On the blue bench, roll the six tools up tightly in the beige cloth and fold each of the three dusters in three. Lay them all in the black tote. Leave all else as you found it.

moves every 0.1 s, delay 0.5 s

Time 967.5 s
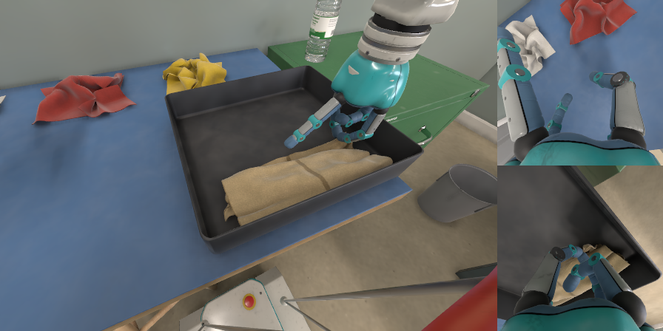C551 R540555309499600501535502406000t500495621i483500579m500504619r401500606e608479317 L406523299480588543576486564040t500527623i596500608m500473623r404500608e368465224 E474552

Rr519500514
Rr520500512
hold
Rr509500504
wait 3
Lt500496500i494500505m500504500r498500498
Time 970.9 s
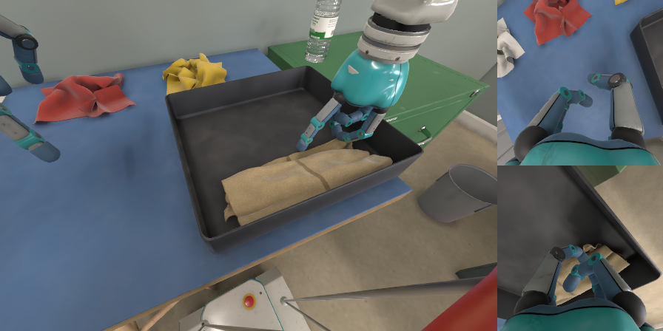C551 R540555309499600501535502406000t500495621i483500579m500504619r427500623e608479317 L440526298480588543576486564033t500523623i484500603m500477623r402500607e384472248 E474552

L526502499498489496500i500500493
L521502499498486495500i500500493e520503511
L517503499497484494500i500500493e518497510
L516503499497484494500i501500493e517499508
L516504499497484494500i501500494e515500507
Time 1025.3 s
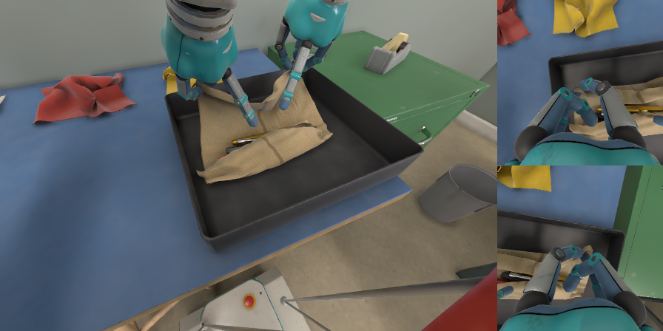C551 R523540341485591537594525477000t500497621i483500579m500510624r401500606e601480321 L481538321477586545548470582000t500507622i483500579m500493621r401500606e429473271 E474552

R505494495493512502500 L500494494496490492500
R505494495493512502500 L500494495496490493500
R505494495494513501500 L501495495495489494500
R505494495495513499500 L501496494494489495500
R504494495495513499500 L502495494494489495500
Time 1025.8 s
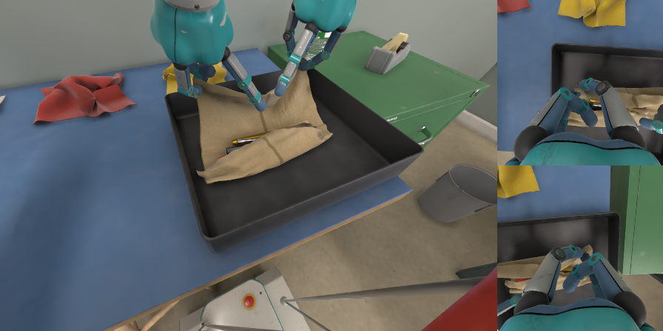C551 R525538339488595529585524454000t500497621i483500579m500510624r401500606e603479321 L481536318483592535529471591000t500507622i483500579m500493621r401500606e426475270 E474552

R504495494494513499500 L501495494495489495500
R505495493494513499500 L501495494495489496500
R505495493494513499500 L501495493494489496500
R505495494494513499500 L502495493494489495500
R505495494494513499500 L502496493494489495500
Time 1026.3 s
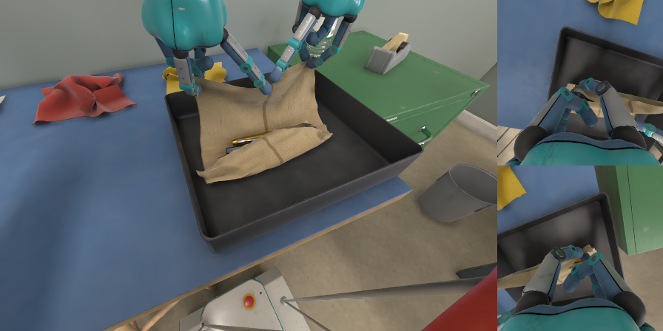C551 R528535336494598519569518430000t500497621i483500579m500510624r401500606e603478321 L482534315489597521505479598000t500507622i483500579m500493621r401500606e424476270 E474552

R505494494495513499500 L501496493494489495500
R505495494495513499500 L502495494494490496500
R505495494495512499500 L501495494495490496500
R505495494495511499500 L501496494496491496500
R504496496496508499500 L501496495496493497500
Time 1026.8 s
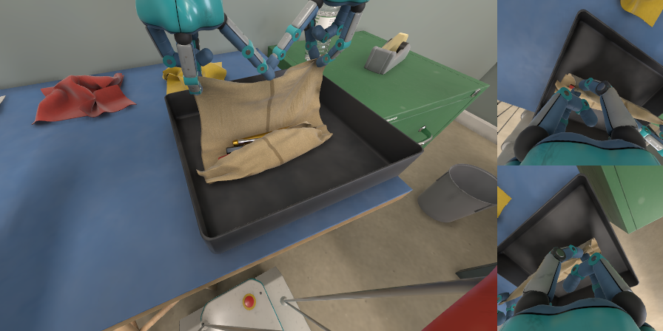C551 R530533333498600509551509414000t500497621i483500579m500510624r401500606e603477321 L482533311494599510484489598000t500507622i483500579m500493621r401500606e424478269 E474552

R503497497497506500500 L501497496497495498500
hold
hold
hold
hold
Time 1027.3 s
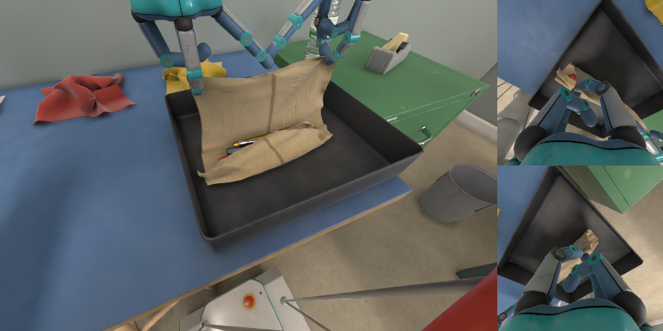C551 R533531330501600500532500405000t500497621i483500579m500510624r401500606e604477320 L483531308500600499467501594000t500507622i483500579m500493621r401500606e423480269 E474552

hold
hold
R498500503501500500500 L499500503501500500500
R496502507502500501500 L497502507502500501500
R495504511504499502500 L494504511504500502500
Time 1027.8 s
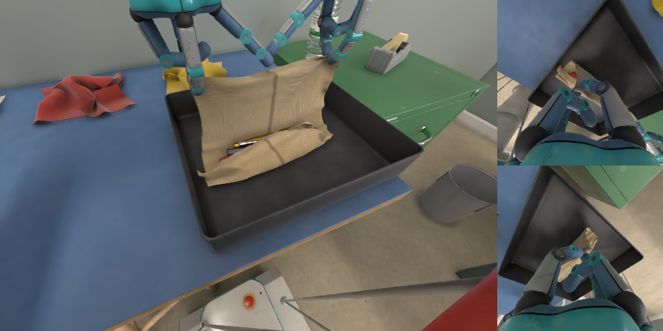C551 R533531330500600499529499404000t500497621i483500579m500510624r401500606e604477320 L483531308501600498465502594000t500507622i483500579m500493621r401500606e423480269 E474552

R494505513504498502500 L493505515505500502500
R492506515504499502500 L493506516505500502500
R492506515505499502500 L493506516505500502500
R492507515505499502500 L493506515506500503500
R493507515505499503500 L493507515506500503500
R493508514505499503500 L493508515505500502500
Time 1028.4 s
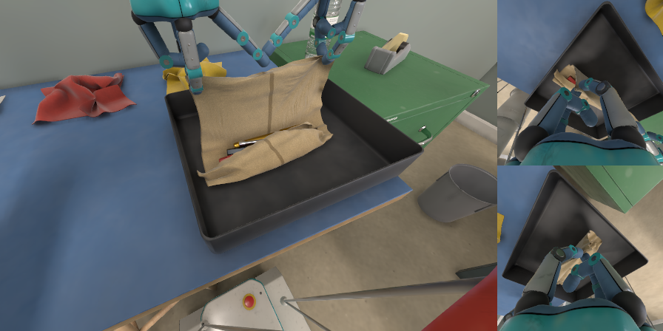C551 R531533335499600503530504405000t500497621i483500579m500510624r401500606e603478321 L481533313499600503465496594000t500507622i483500579m500493621r401500606e423480269 E474552

R493508514506499502500 L493508515505500502500
R492507515506499502500 L492506515505500503500
R492505516505499503500 L492504516505500503500
R492502516505499503500 L492502517506500502500
R492501516506499502500 L492500517506500502500
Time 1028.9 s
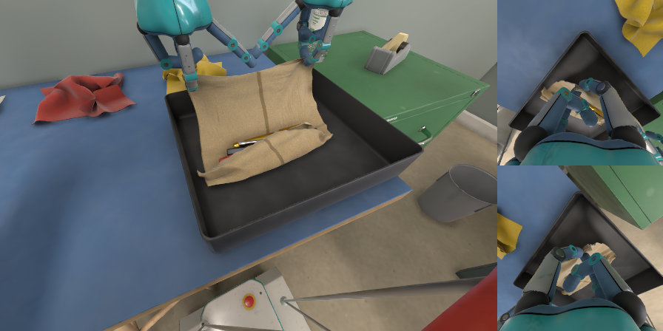C551 R527537343495599511532513406000t500497621i483500579m500510624r401500606e600481322 L477537322495599512465487593000t500507622i483500579m500493621r401500606e424480269 E474552

R492499517506499502500 L492499517506500502500
R492499516505500503500 L492499517505500503500
R493499515505500503500 L492499516504500503500
R494499513505499502500 L493499514504500502500
R495499510 L495499511504500501500
